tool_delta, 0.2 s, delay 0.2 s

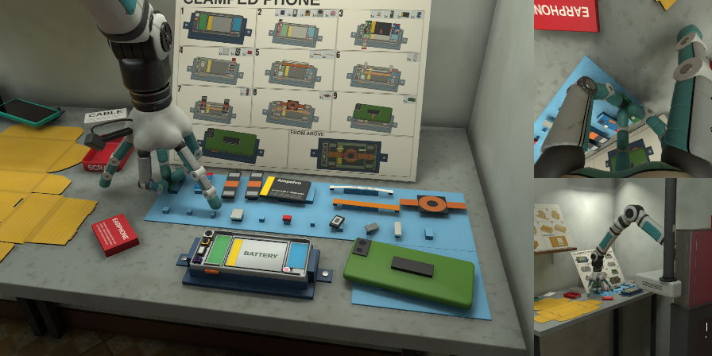R -185 471 675, 0 100 0, 34 0 94, 14, tips 0 -15 132, 102 -33 138, 9 12 132, -9 12 132, -102 -33 138. Base. Camera 485, -2 57 82, 100 4 0

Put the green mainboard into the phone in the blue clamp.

R487487468501501499496t500502499i500500500m499499499r501499499l500500500
